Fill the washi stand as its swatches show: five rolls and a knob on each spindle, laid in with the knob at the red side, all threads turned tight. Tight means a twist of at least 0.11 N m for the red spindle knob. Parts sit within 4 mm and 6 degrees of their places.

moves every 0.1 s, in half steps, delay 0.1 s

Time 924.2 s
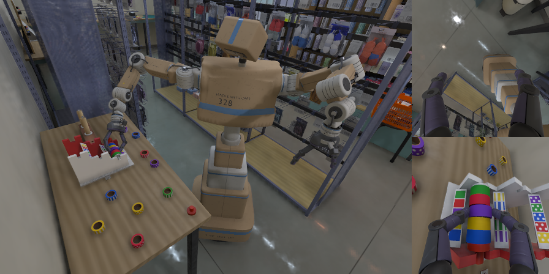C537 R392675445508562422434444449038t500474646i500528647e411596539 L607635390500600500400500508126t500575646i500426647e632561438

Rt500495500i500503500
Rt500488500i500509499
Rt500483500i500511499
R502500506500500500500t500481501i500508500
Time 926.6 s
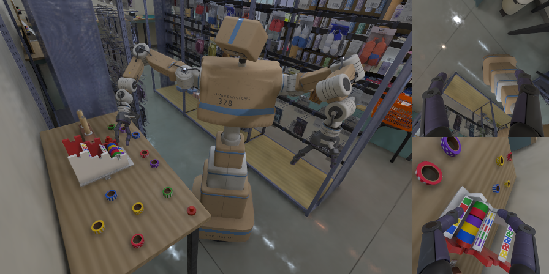C537 R403665449508566425484427434065t500459647i500541647e416586545 L608635390500600500400500508126t500575646i500426647e633561438

R517498499500474528500
R517496499500472528500
R517498499502472527500
R516498497500472528500
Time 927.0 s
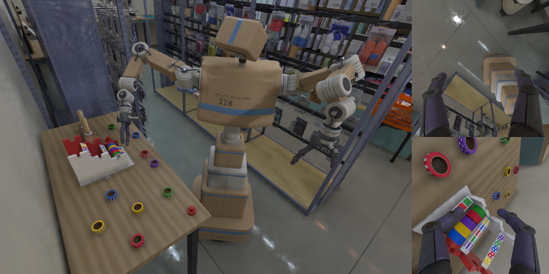C537 R406665448509569428513427432065t500459647i500541647e415584543 L607635390500600500400500508126t500575646i500426647e633561438

R514498498500472528500
R514498498500472528500
R517498499502472527500
R514496498502472527500
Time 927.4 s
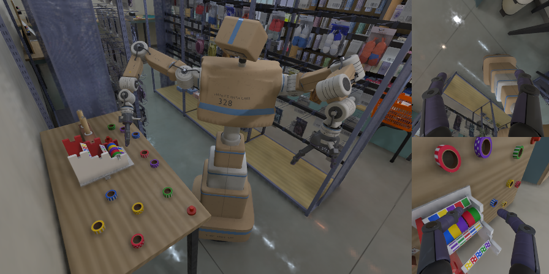C537 R409666448509571430541434437065t500459647i500541647e414582542 L607635390500600500400500508126t500575646i500426647e633561438

R513496500499472527500
R513498500499470527500
R513498500499470527500
R512498498499472527500
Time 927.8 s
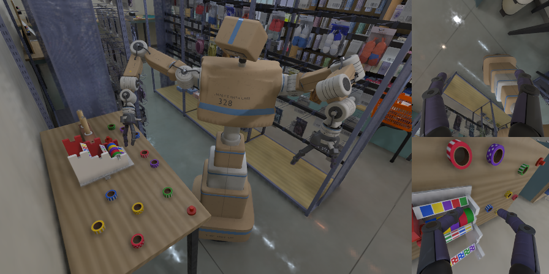C537 R411666447509573433565445449065t500459647i500541647e414581540 L607635390500600500400500508126t500575646i500426647e633561438

R512498498499470527500
R513498500501470526500
R511496501501470526500
R510496499499470527500
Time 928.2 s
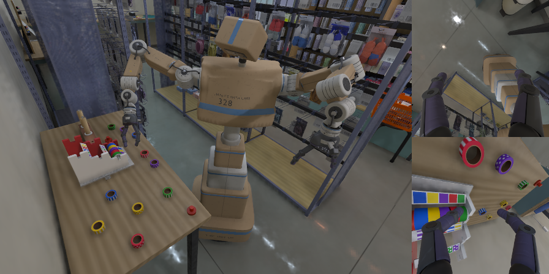C537 R413666446509575435585459465065t500459647i500541647e413580538 L607635390500600500400500508126t500575646i500426647e633561438

R510496499498472525500
R510498499498470525500
R510498499498470525500
R510498499499468524500
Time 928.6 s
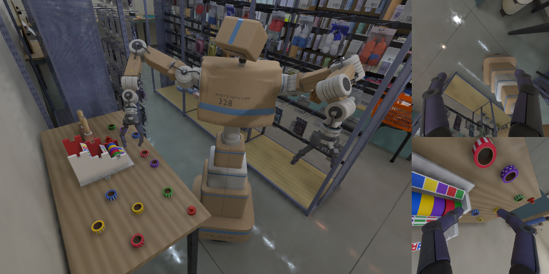C537 R415666446509576436596476485065t500459647i500541647e413579537 L607635390500600500400500508126t500575646i500426647e633561438

R511498501501468526500
R510496499498470525500
R510498499498470525500
R510498499499470524500
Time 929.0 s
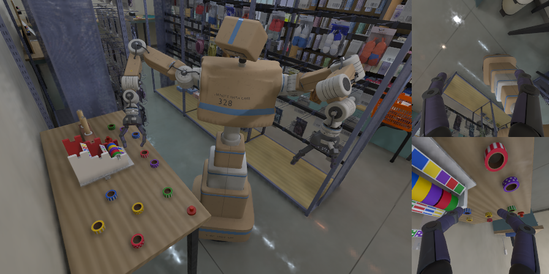C537 R416666445509578438600494508065t500459647i500541647e413578535 L607635390500600500400500508126t500575646i500426647e633561438

R511498501499468524500
R511498501499468524500
R510500499498468525500e495508494
R510500499498468525500
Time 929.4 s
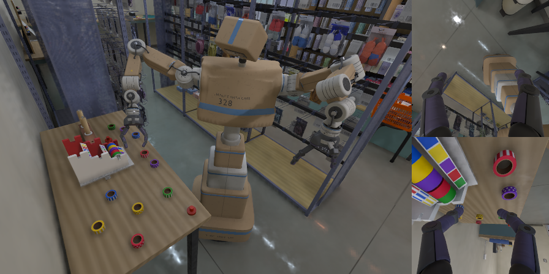C537 R418666445510579440595512530065t500459647i500541647e412578534 L607635390500600500400500508126t500575646i500426647e633561438

R510500499499468524500
R508500501500476518500
R506498500499488508500
hold
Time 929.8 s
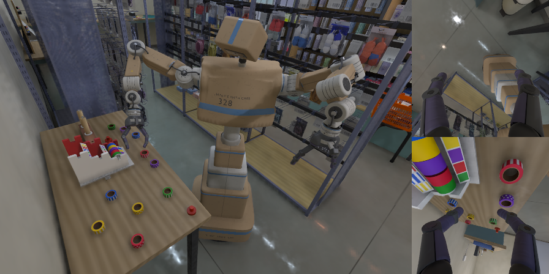C537 R420667445509580441584525548065t500459647i500541647e411579533 L607635390500600500400500508126t500575646i500426647e633561438

hold
R504498502499488508500
R508500501500474518500
R513500500499468524500
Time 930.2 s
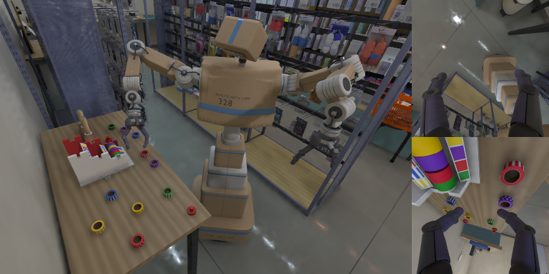C537 R420667445510581442579529554065t500459647i500541647e411579532 L607635390500600500400500508126t500575646i500426647e633561438

R513500500499468524500
R513502500498468523500
R512502498498466523500
R512502498500466521500
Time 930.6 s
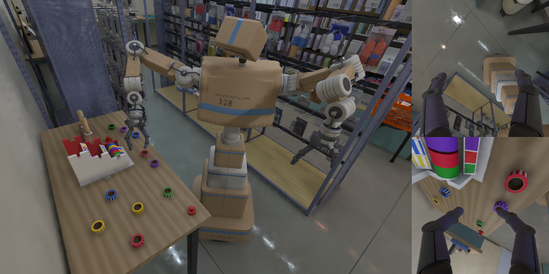C537 R422668444509582444558541570065t500459647i500541647e411579530 L607635390500600500400500508126t500575646i500426647e633561438

R513502500500468521500
R513500500500468521500
R513500500500466521500
R514502498501466523500
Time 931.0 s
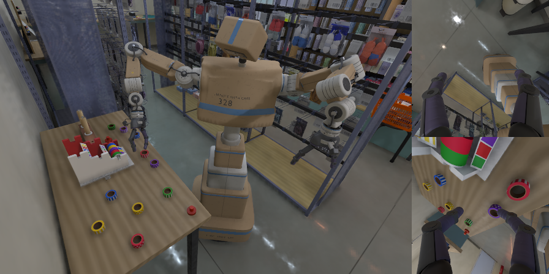C537 R425669443510584446533548581065t500459647i500541647e410580528 L607635390500600500400500508126t500575646i500426647e633561438

R514502498500466521500
R513502500500466521500
R513502500501466520500
R514502498500468518500
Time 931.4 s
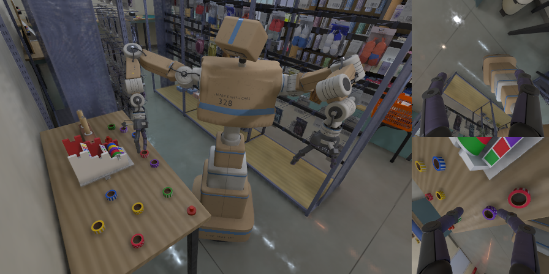C537 R427670443510585449503551586065t500459647i500541647e408581526 L607635390500600500400500508126t500575646i500426647e633561438

R513500500498468520500
R513502500498466520500
R514502498500464518500
R514502498500466518500
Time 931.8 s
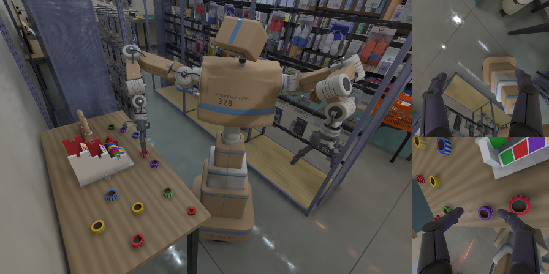C537 R430671442510587451475550583065t500459647i500541647e407583523 L607635390500600500400500508126t500575646i500426647e633560438

R513500500500466518500
R513502500500466518500
R513502500500466518500
R514500498500464518500
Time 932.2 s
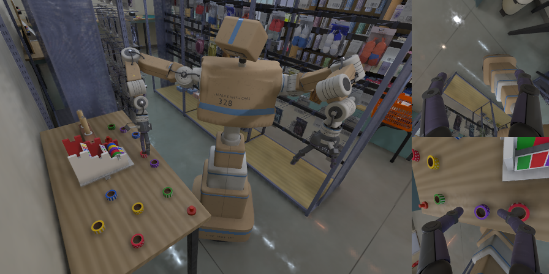C537 R432673442510588454448544573065t500459647i500541647e406585520 L607635390500600500400500508126t500575646i500426647e633560438

R513500500500464518500
R513502500500464518500
R511502501499464517500
R511502501499464517500
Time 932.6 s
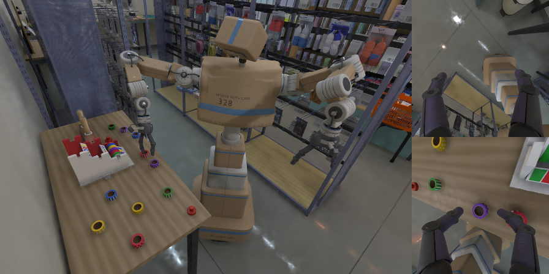C537 R434673441510590457426536557065t500459647i500541647e405588517 L607635390500600500400500508126t500575646i500426647e633560438

R512500498499464517500
R512502498499464517500
R512502498499464517500
R513500500499464517500
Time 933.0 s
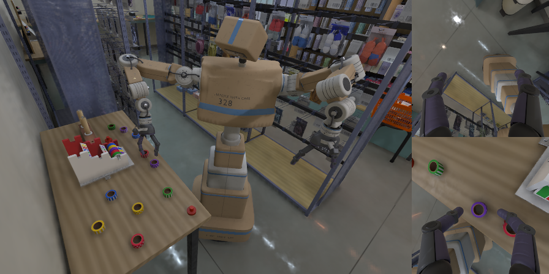C537 R436674440511591459410526534065t500459647i500541647e404591515 L607635390500600500400500508126t500575646i500426647e633560438

R511500501499464517500
R511502501500464516500
R510502499499466514500
R510500499499464514500
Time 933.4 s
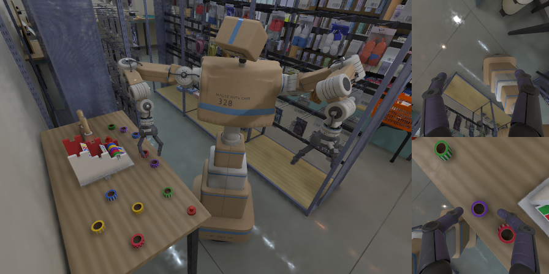C537 R438675440511592461402515509065t500459647i500541647e404595512 L607635390500600500400500508126t500575646i500426647e633560438

R510500499499464517500
R512502498499466514500
R510506499498468513500
R508512501499474511500
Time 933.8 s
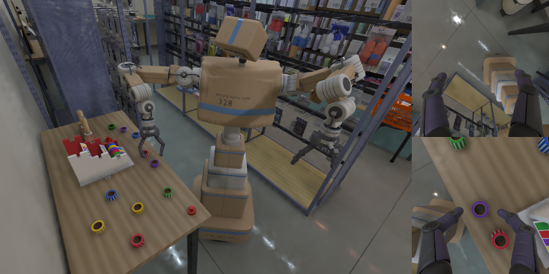C537 R440676439511592463402505483065t500459647i500541647e404599509 L607635390500600500400500508126t500575646i500426647e633560438

R507516502499482508500
R504510502
R503504503
R503500503500500500500
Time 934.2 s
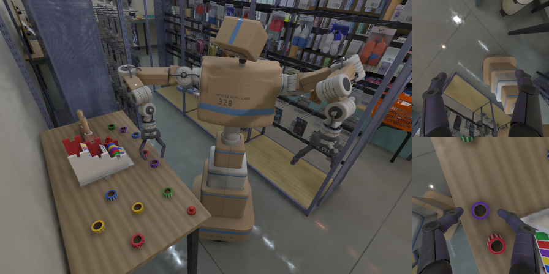C537 R441679439510593464404500472065t500459647i500541647e404602507 L607635390500600500400500508126t500575646i500426647e633560438

hold
hold
R501508502t500505500i500495500
R501524502
R503536503t500505500i500495500
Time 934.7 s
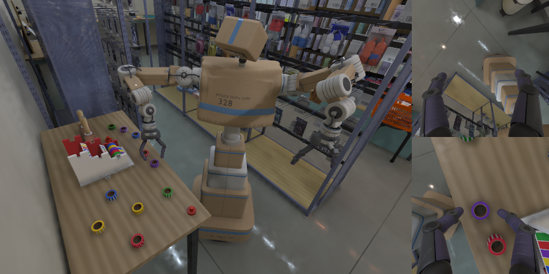C537 R441680439510593464404500472063t500460647i500540647e404602507 L607635390500600500400500508126t500575646i500426647e633560438

R503538503t500505500i500495500
R500532503t500506500i500495500
R501520502t500506500i500495500
R503508503t500506500i500494500
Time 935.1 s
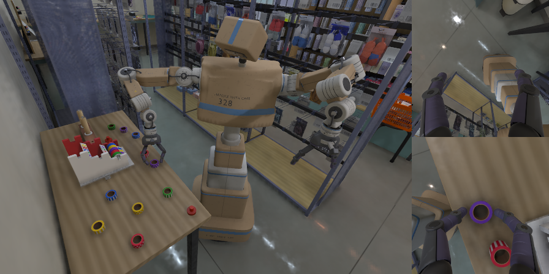C537 R441688439510593464404500472049t500468647i500533647e404605506 L607635390500600500400500508126t500575646i500426647e633560438

R503500503t500506500i500494500
R501498502500498500500t500507500i500494500
R500498503t500504499i500496499
Rt500507497i500490497
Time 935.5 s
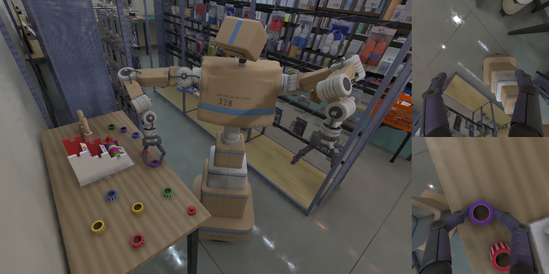C537 R441689439511593464404500472041t500473647i500530647e404606506 L608635390500600500400500508126t500575646i500426647e633560438

Rt500511496i500484495
R501494502t500512496i500482495
R497480505500504500500t500508498i500488497
R488462510500508500500t500504499i500492499
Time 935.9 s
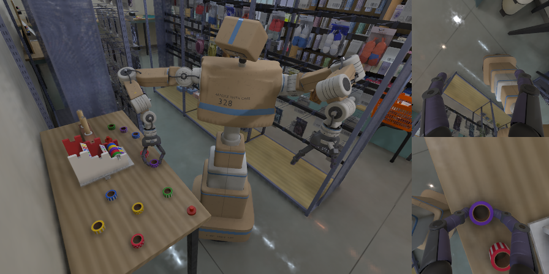C537 R441689439511593464404500472038t500474646i500529646e404605506 L607635390500600500400500508126t500575646i500426647e633560438

R463452524500518500500
R441452539500526500500t500505499i500492498e506420550
R425454548500534500500e513410562
R421456549500536500500e520418561
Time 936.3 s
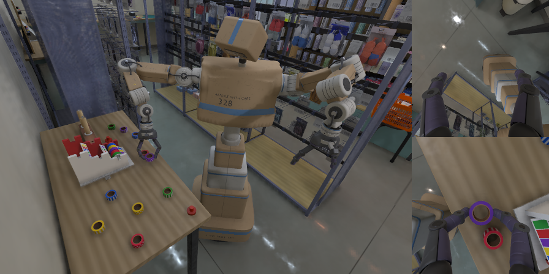C537 R433681444506593463401500483039t500473646i500529647e404593513 L607635390500600500400500508126t500575646i500426647e633560438

R416458550500538500500
R415460551500538500500
R418462551500538500500
R418460551500538500500
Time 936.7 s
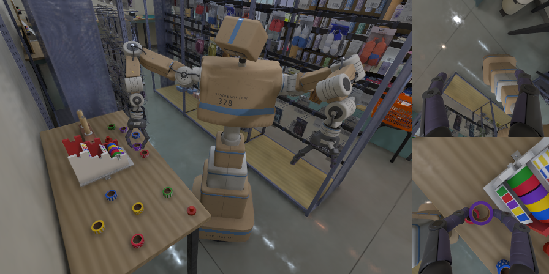C537 R416673454497593463401500510039t500473646i500529646e410577526 L607635390500600500400500508126t500575646i500426647e633560438

R419462550501536502500
R418462548501538502500
R418466548500538500500
R419468550500538500500
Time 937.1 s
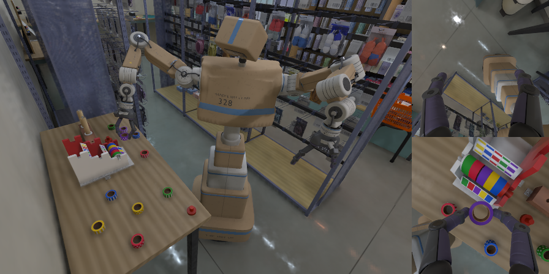C537 R398665465486593465407500537039t500473646i500529646e416569534 L607635390500600500400500508126t500575646i500426647e633560438

R419470550500538503500
R418470551501538502500
R418470548501536502500e504500505
R418472548501538502500e499502498
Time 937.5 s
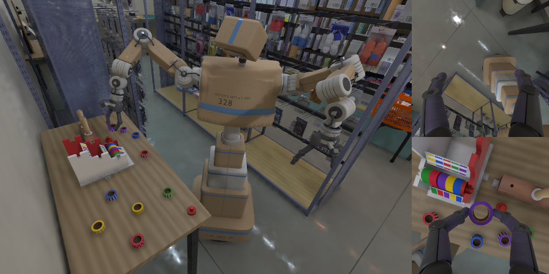C537 R380659475477593470421500561039t500473646i500529646e420565538 L607635390500600500400500508126t500575646i500426647e633560438

R418472548500538500500t500506498
R418472548501538502500t500507498i500490498
R418472548500538503500t500508498i500488497
R419470547500538503500i500490498
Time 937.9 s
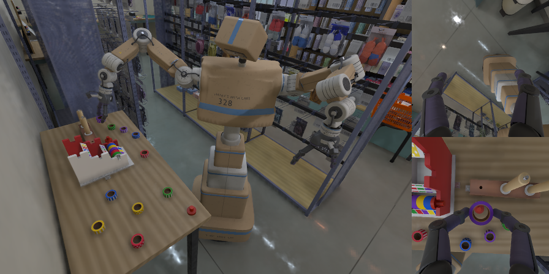C537 R362654486471593478441500581039t500473646i500529646e419565537 L607635390500600500400500508126t500575646i500426647e633561438

R418470548501538502500i500488497
R418474548501538502500t500509498i500486497
R418482548501538502500t500508498i500488497
R418488548501538502500t500509498i500486497
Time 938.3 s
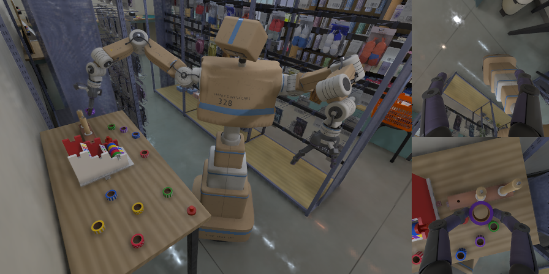C537 R344649496466593487465500594039t500474646i500529646e416567530 L607635390500600500400500508126t500575646i500426647e633561438

R420494544500536503500t500510497i500484496
R425498542500532503500t500511497i500483496
R446506532501524502500
R467512523501516502500
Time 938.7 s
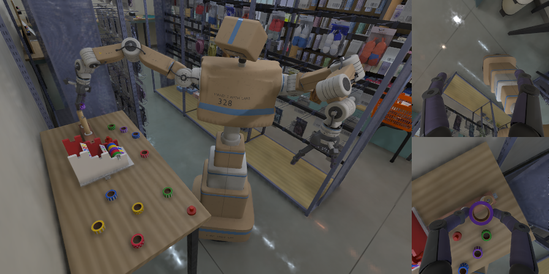C537 R327648505464593496490501599038t500474646i500528646e409575518 L607635390500600500400500508126t500575646i500426647e633561438

R485508513500508503500t500510497i500486496
R495502507500504503500t500506499i500491498
R501498504t500505499i500493498
hold
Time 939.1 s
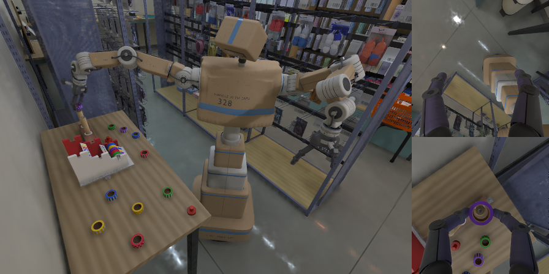C537 R322650509463593499498500600039t500474646i500529647e406581512 L607635390500600500400500508126t500575646i500426647e633561438

hold
R501510502
R501522502
R501532502
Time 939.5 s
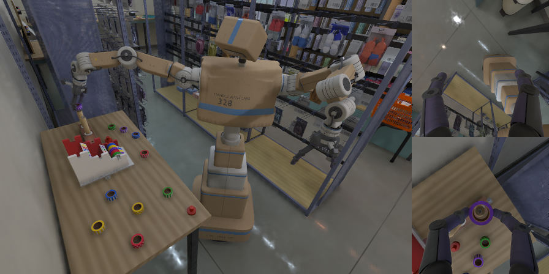C537 R322651508463593499498500600039t500473646i500529646e406582512 L607635390500600500400500508126t500575646i500426647e633561438

R503534503
R503548503
R504568502
R504584502
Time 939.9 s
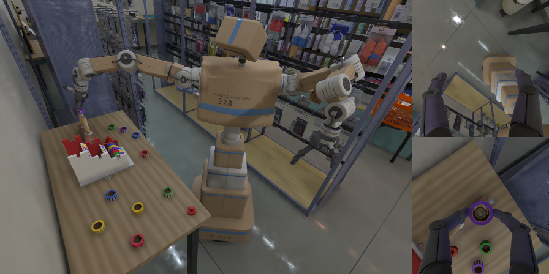C537 R321660508463593499498500600039t500473646i500529646e405587513 L607635390500600500400500508126t500575646i500426647e633561438

R504590502
R504576502e497560490
R504554502e498550488
R505526503
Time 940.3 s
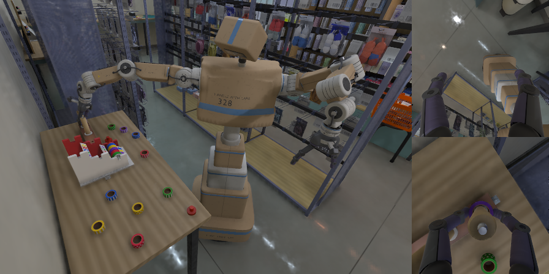C537 R321678508463593499498500600039t500473646i500529646e404598512 L607635390500600500400500508126t500575646i500426647e633561438

R505506503
Ri500491499
Rt500507498i500490498
Rt500506499i500492499
